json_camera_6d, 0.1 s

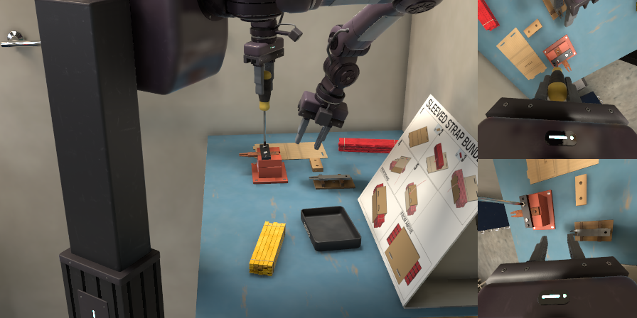R 172 -45 1569, -30 77 55, 95 28 13, 40. L 64 -181 1600, 2 92 40, -60 33 -73, 29. Base. Camera 707, -2 -92 -40
{"right": {"position": [0.172, -0.045, 1.569], "rotation": [0.050, -0.569, 0.821, 0.952, 0.276, 0.134], "gripper": 0.040}, "left": {"position": [0.064, -0.181, 1.600], "rotation": [0.802, 0.226, -0.553, -0.597, 0.333, -0.730], "gripper": 0.029}, "base": [0.000, 0.000, 0.000]}

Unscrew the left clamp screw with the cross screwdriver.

{"right": {"position": [0.172, -0.044, 1.569], "rotation": [0.049, -0.569, 0.821, 0.952, 0.276, 0.134], "gripper": 0.040}, "left": {"position": [0.064, -0.179, 1.601], "rotation": [0.991, 0.030, -0.133, -0.134, 0.397, -0.908], "gripper": 0.000}, "base": [0.000, 0.000, 0.000]}
